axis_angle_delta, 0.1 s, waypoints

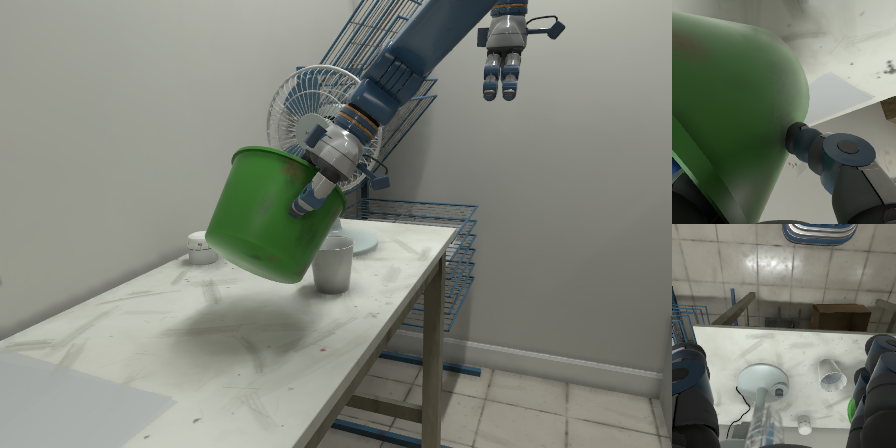R 470 -207 348, 0 0 -100, 0 100 0, 115, tips 0 -72 116, 15 70 117, -15 70 117. L 696 151 206, 50 40 -77, -63 78 1, 0, tips 0 11 114, 15 -9 119, -15 -8 119. Camera 363 773 367, 39 -88 -27, -92 -40 -3

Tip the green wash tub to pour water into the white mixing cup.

right position: 0.0 0.0 0.0
left position: -0.2 0.7 -0.5; rotation: -0.90 -0.22 0.37 6.8; thumb: 0.2 -1.0 -0.6; index: 0.0 0.7 -0.4; middle: -0.5 2.1 -1.7
